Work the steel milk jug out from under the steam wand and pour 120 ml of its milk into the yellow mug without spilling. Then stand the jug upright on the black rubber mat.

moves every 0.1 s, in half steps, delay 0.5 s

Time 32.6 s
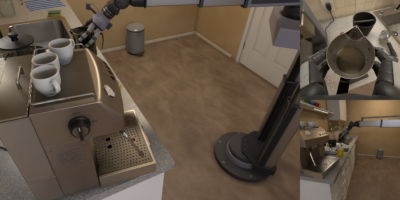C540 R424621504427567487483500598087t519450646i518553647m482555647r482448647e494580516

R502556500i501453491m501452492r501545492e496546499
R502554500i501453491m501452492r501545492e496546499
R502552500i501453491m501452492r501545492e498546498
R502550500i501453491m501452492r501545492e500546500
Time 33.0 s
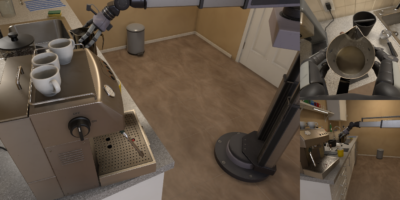C540 R424623505427567487483500598087t519450646i518553647m482555647r482448647e494582517

R502550502i501453491m501452492r501545492e500546500
R500552502i501453491m501452492r501545492e498546500
R502552500i501453491m501452492r501545492e498546498
R502552500i501453491m501452492r501545492e500548498
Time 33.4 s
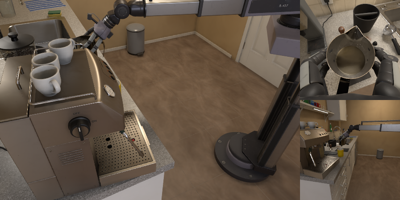C540 R424634504428568488483500598087t519450646i518553647m482555647r482448647e493591516

R502546500i501453491m501452492r501545492e502546500
R502538502i501453491m501452492r501545492e506546501
R502522500i501453491m501452492r501545492e504530499
Ri501453491m501452492r501545492e502512500
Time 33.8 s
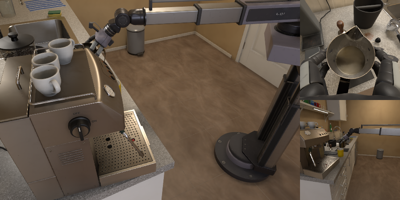C540 R424643504428568488483500598087t519450646i518553647m482555647r482448647e493601517

R502498500i501453491m501452492r501545492
Ri501453491m501452492r501545492
Ri501453491m501452492r501545492
Ri501453491m501452492r501545492
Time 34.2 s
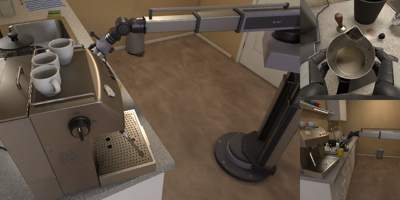C540 R424653504427567487483500598087t519450646i518553647m482555647r482448647e494611517

R500502500t499518499i501473498m501472498r501526498
Rt500502500i500497500m500497500r500503500
Rt500499500i500501500m500501500r500499500
Rt500499500i500501500m500501500r500499500
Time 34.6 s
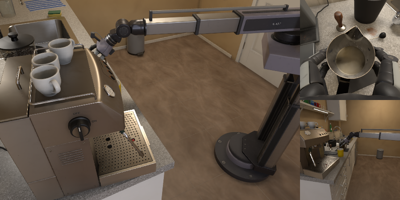C540 R424654504427567487483499598087t519450646i518553647m482555647r482448647e494612516

Rt500499500i500501501m500501501r500499501
Rt500498500i500502500m500502500r500498500
Rt500490500i500508500m500508500r500492500
Rt500488500i500510500m500508500r500492500
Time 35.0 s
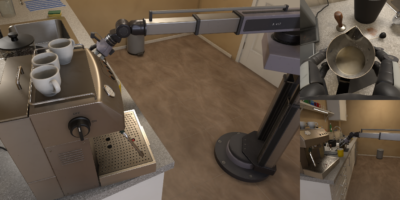C540 R424654504427567487483499598089t519449646i518554647m482556647r482447647e494613516

Rt500492500i500507500m500505500
Ri500501499m500500499
Rr500499499
Rm500499500
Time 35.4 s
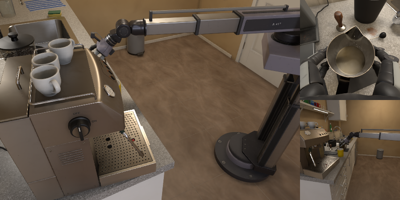C540 R424654504427567487483500598094t519447646i518557647m482558647r482445647e494613516

R502498500t500496500i500504500m500504500r500495499
R504494501500500502500t500491500i500510500m500510500r500490500
R512490502499500506500t500491500m500509500r500490500
R521486505497500509500
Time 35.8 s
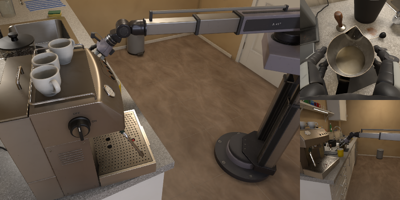C540 R424654504427567487483500598113t519436646i518565647m482565647r482437647e494613516

R533482505498502512500
R546474507498502514500
R560472509496500517500
R569468512497500519500
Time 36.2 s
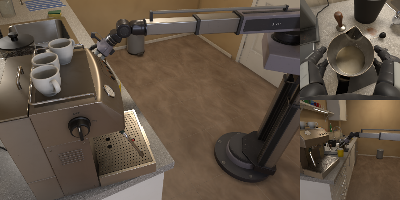C540 R425654504427567487483499598121t519432646i518568647m482569646r482432646e494613517

R577466513497500519500
R579466512497500519500
R579468514496500517500
R573470513496500517500
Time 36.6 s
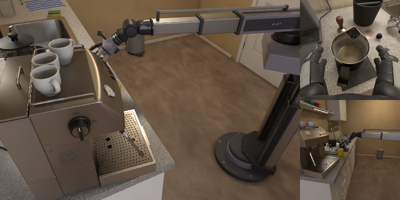C540 R432649506420559487483500599126t519426646i518574646m482574646r482426646e508613519

R562476511498500512500
R554486508499500508500
R541494506
R529498504
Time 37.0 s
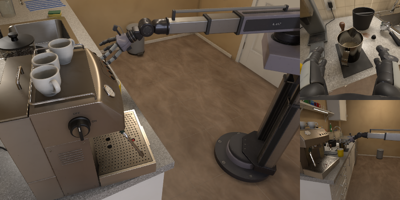C540 R448642508413548485483500599126t519426646i518574646m482574646r482426646e528613522

R516500502
R506500501
hold
hold
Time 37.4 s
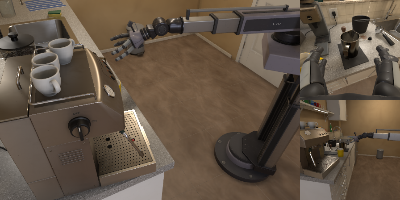C540 R460638511410541485483500599126t519426646i518574646m482574646r482426646e541613524

hold
hold
hold
hold
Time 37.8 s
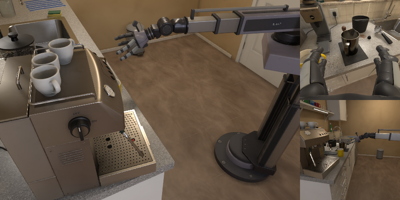C540 R463638511410541485483500599126t519426646i518574646m482574646r482426646e543613525

hold
hold
hold
hold
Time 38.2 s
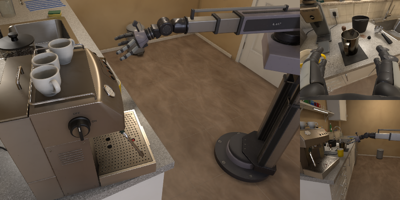C540 R463638511410541485483500599126t519426646i518574646m482574646r482426646e543613525

hold
hold
hold
hold
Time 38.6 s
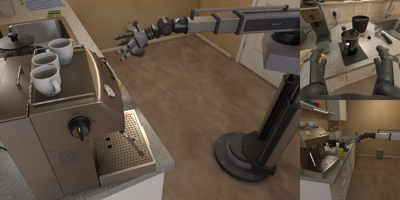C540 R463638511410541485483500599126t519426646i518574646m482574646r482426646e543613525

hold
hold
hold
hold
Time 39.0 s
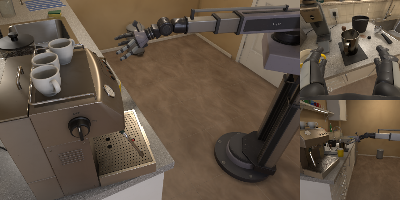C540 R463638511410541485483500599126t519426646i518574646m482574646r482426646e543613525

hold
hold
hold
hold
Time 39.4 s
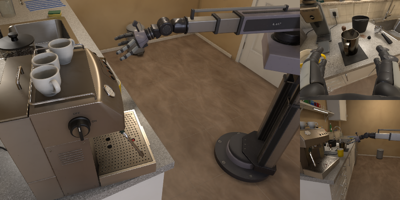C540 R463638511410541485483500599126t519426646i518574646m482574646r482426646e543613525

done
